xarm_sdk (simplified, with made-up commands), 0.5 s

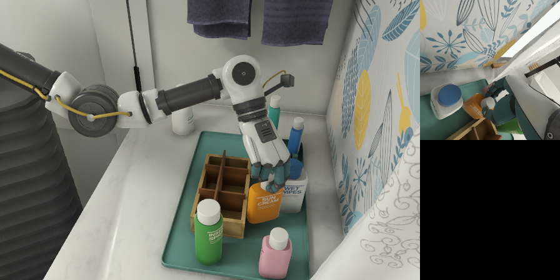R 529 -573 152, -1 0 -100, 3 -100 0, 20, tips 16 29 124, 23 64 125, 6 64 125, -10 40 59, -21 40 53. Base. Camera 188 -989 674, 35 70 -62, 90 -44 1
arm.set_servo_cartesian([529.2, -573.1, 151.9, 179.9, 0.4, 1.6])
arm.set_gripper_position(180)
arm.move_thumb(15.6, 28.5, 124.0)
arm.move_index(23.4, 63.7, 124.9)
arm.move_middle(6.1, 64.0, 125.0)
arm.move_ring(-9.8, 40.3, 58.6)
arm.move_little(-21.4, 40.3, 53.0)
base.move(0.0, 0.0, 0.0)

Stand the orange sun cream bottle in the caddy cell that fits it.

arm.set_servo_cartesian([511.7, -539.9, 228.9, 179.9, 0.3, 16.8])
arm.set_gripper_position(43)
arm.move_thumb(15.6, 39.5, 122.0)
arm.move_index(22.8, 60.1, 124.0)
arm.move_middle(5.7, 56.9, 123.1)
arm.move_ring(-9.8, 41.9, 56.3)
arm.move_little(-21.7, 42.0, 50.9)
base.move(0.1, 0.0, 0.0)
